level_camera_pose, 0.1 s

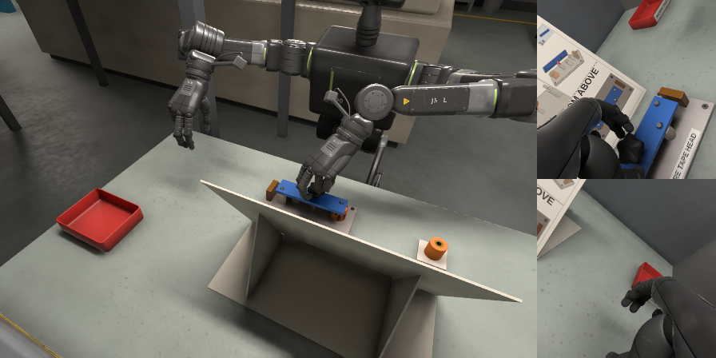R -175 433 628, 0 100 0, -44 0 -90, 62, tips 15 8 124, 24 85 126, 6 85 125, -10 40 66, -21 39 60. L 116 486 497, 1 100 -1, 85 0 53, 44, tips 15 -17 124, 24 -76 126, 7 -76 125, -10 -40 65, -22 -39 59. Base. Camera 1426, 1 68 73, 100 -1 0
R456608407500600500456500410062t500500500i500500500m500500500r500500500l500500500 L529622374501600499585500553044t500500500i500500500m500500500r500500500l500500500 B500500500

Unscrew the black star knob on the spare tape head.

L529622374500600500598500518044t500501500i500499500m499501500
